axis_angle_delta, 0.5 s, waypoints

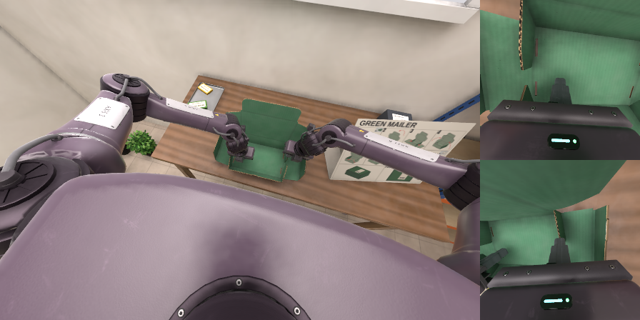R 487 -106 899, 23 18 -96, 4 -98 -18, 0. L 443 93 847, 23 -9 -97, 3 -99 10, 0. Base. Camera 112 16 1558, 40 12 -91, 28 -96 0

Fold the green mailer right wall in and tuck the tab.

right position: 0.1 -0.1 -0.3; rotation: -0.38 0.92 -0.09 0.3
left position: 2.0 -1.1 -0.6; rotation: -0.87 0.48 -0.09 13.7; gripper: 0.0
base: 0.0 0.0 0.0
